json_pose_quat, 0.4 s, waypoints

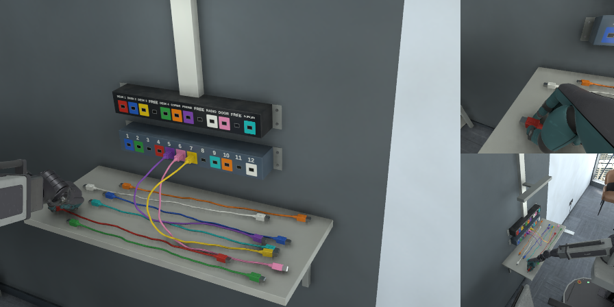R 609 288 14, -2 59 -81, 100 1 -2, 0, tips 16 38 121, 16 63 122, 7 32 77, -8 29 69, -17 30 60. Base. Camera -254 -810 820, 76 45 -46, 49 -87 -5
{"arm": {"position": [0.609, 0.288, 0.014], "rotation": [0.224, -0.671, -0.674, -0.212], "gripper": 0.000, "thumb": [0.016, 0.038, 0.121], "index": [0.016, 0.063, 0.122], "middle": [0.007, 0.032, 0.077], "ring": [-0.008, 0.029, 0.069], "little": [-0.017, 0.030, 0.060]}, "base": [0.000, 0.000, 0.000]}

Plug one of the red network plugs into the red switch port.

{"arm": {"position": [0.625, 0.273, 0.062], "rotation": [0.203, -0.732, -0.609, -0.227], "thumb": [0.017, 0.054, 0.115], "index": [0.019, 0.046, 0.118], "middle": [0.007, 0.032, 0.072], "ring": [-0.008, 0.028, 0.065], "little": [-0.017, 0.031, 0.057]}}
